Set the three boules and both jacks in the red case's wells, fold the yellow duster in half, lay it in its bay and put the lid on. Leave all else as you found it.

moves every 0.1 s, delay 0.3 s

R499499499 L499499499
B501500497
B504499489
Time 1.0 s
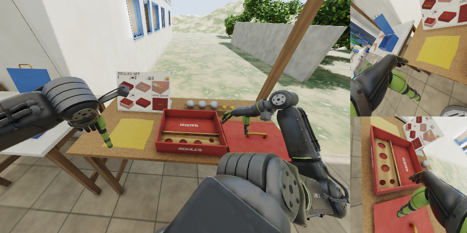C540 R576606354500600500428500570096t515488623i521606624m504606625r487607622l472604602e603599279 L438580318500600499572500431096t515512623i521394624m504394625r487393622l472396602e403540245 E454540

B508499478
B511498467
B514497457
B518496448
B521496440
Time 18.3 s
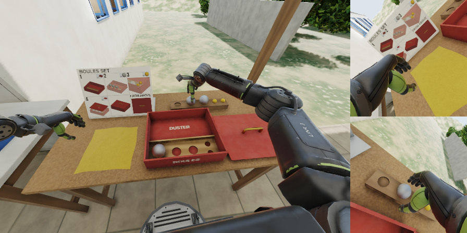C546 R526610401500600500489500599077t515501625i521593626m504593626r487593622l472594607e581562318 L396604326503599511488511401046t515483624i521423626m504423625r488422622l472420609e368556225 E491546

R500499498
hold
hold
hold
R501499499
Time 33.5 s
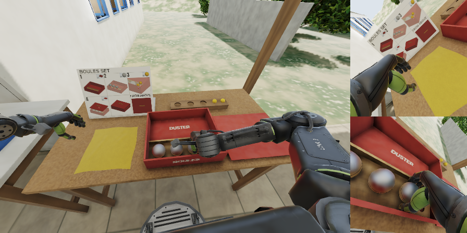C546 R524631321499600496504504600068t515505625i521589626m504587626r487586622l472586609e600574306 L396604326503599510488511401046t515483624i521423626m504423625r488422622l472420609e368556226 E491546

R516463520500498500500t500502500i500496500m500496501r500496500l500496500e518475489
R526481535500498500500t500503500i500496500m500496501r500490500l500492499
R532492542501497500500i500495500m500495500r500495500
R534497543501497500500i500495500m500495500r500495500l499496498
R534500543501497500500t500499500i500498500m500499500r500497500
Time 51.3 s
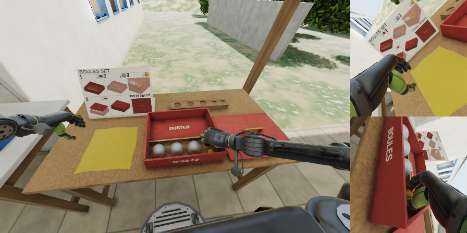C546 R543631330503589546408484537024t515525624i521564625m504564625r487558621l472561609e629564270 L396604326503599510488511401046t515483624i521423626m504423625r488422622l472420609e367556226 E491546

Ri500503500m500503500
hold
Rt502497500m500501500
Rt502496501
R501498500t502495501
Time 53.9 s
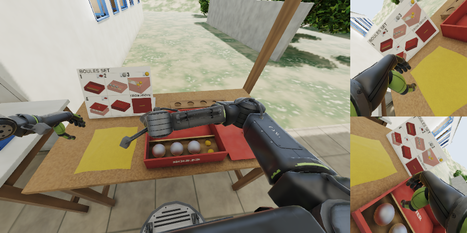C546 R472607328503599516445488583046t515516625i522577626m504577625r487578621l472579610e559572321 L396604326503599510488511401046t515483624i521423626m504423625r488422622l472420609e368556225 E491546

R459523502499511504500e457500488 L501536499
R466533507501510504500e465512485 L502543500
R475538508502509503500e473523483 L502541500
R488524505502505502500e485519488 L502524499
R498508501
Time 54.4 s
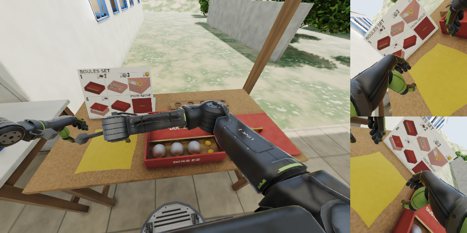C546 R445613327498600508466492594046t515516625i522577626m504577625r487578621l472579610e531573317 L396613326503599510488510401046t515483624i521423626m504423625r488422622l472420609e368557226 E491546

hold
hold
hold
hold
R501499500
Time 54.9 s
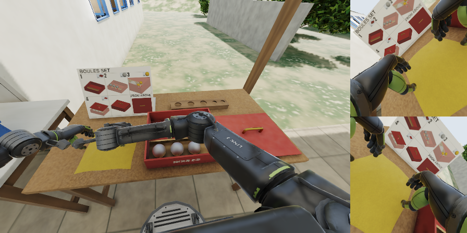C546 R438624329496599510474489596046t515516625i522577626m504577625r487578621l472579610e524579312 L397624326503599510488511401046t515483624i521423626m504423625r488422622l472420609e369559228 E491546

hold
R502498500
hold
hold
hold
R501517498 L500518499
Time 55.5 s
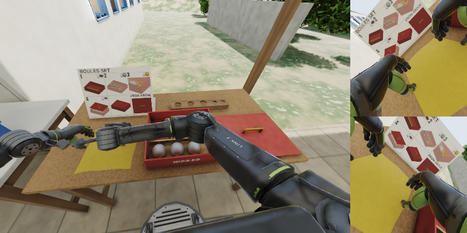C546 R438624329496599510474489596046t515516625i522577626m504577625r487578621l472579610e525579312 L397624326503599510488511401046t515483624i521423626m504423625r488422622l472420609e369559228 E491546

R501532496500501500500 L500534499
R500528497 L501530499
R500515499 L501516499
R502510499 L501510498e500499505
R502508499 L501508499e500498504
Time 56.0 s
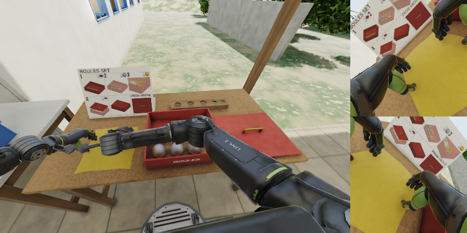C546 R438632328496599510475490596046t515516625i522577626m504577625r487578621l472579610e524583310 L396633326503599510488510401046t515483624i521423626m504423625r488422622l472420610e369561230 E491546

R502505499 L501503500e500500502
R501502499 Le500500501
L501501499
hold
hold
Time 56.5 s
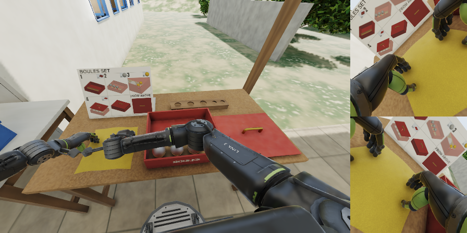C546 R438637329496599510475489596045t515517624i522577626m504577625r487578621l472579610e524586309 L396638326503599511488511401046t515483624i521423626m504423625r488422622l472420609e369562233 E491546

hold
R501501500 L501501500
R501501505 L500501505t501501501
R501501510 L500501510
R501501513 L500502512
R501501514 L500502513t499494500
R501501514t500505500 L499502514t499490500
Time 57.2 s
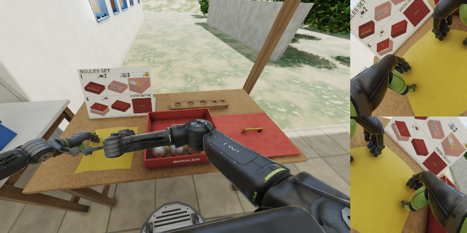C546 R438637330496599509475490596049t515514625i522577626m504577625r487578621l472579610e524586310 L396638328503599510488510401050t516487625i521423626m504423625r488422622l472420609e369562234 E491546

R501501514500500500500t500508500i499494500m500495500r500495500l500496500 L499502513500500500500t499500500i500506500m500505500r500505500l500504500
R501502509498500499500 L499503508498500501500t499501499
R502503504495500498500i500493500m500495500r500495500l500496500 L499504503495500501500t499501500i500506500m500505500r500505500l500504500
R502502501493500498500t499502500i500493500m500495500r500495500l500496500 L500503500493500501500t498500500i500506500m500505500r500505500l500504500
R502501501493500498500i500493499m500495500r500495500l500496500 L500501499493500501500i500506500m500505500r500505500l500504500
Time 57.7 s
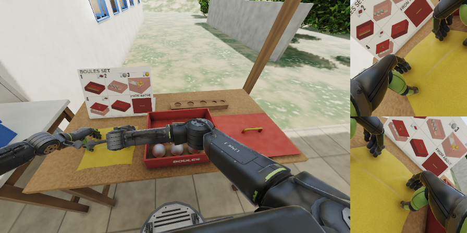C546 R437637336496600508475491596046t516514625i521574626m504575625r487575621l472577610e524585310 L396638334503600508488508401055t516496625i521426626m504426625r488425622l472423610e369563240 E491546

R502500499i500493499m500495500r500495500l500495500 L500500498i500506500m500505500r500505500l500504500
R502499497i500494500m500495500r500495500l500495500 L500500496i500507500m500505500r500505500l500504500
R502499495m500495500r500495500l500494500 L500501494i500508499m500505500r500505500l500505500
R502499495i500495500m500495500r500495500l500494500 L500501494i500509499m500505500r500505500l500505500
R501500496i500493500m500495500r500495500l501494500 L501501494i500504499m500505500r500505500l500506500
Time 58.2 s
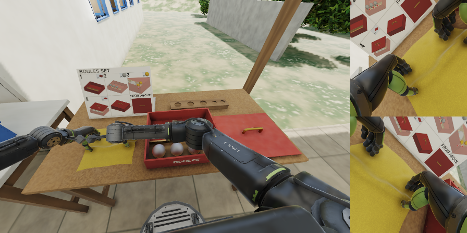C546 R438638335499600498474501597035t515515625i521563625m504567625r487567621l472570610e523585309 L396639333502600499488499401048t515496625i521433626m504433625r488433622l472429610e370562243 E491546

R501500497i500493500m500495500r500495500l501494500 L501501495m500505500r500505500l500506500
R502500496499500500500m500495500r500495500l500494500 L500501495m500505500r500505500l500506500
R502501495i500498499m500495500r500495500l500494500 L500500495m500506500r500505500l500506500
Rm500495500r500495500l500494500 L500501495t500494500i500503499m500502499r500504500l500505500
R502501496m500494500r500495500l500494500 L500501495t501484500i499508498m500503498r500503500
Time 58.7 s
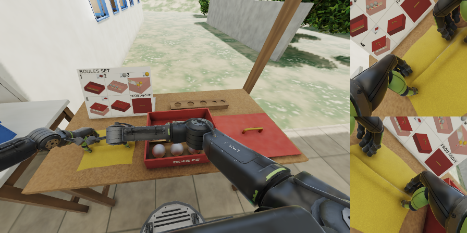C546 R438638334499600499474501597028t515516625i521558627m504559625r487559621l473560610e523585309 L396639332502600499488499401042t515496625i521439626m504440626r488441622l472438610e370562241 E491546

R502501495m500494500r500495500l500494499 L500501495t501475498i499513496m500506497r500503500l501503500
Ri500497499m500494500r500495500l500495499 L501500496t501474495i499516496m500511497r500507500l501507500
R501501497t500512499i500493498m500499499r500495500l500498500 Lt501476495i499513497m500511498r500507500l500507500
Rt501521497i499488497m501498498l500499500 L502499499t501486496i499510498m501510499
Rt500512500i500497499m500498500 Lt501492498i499508498
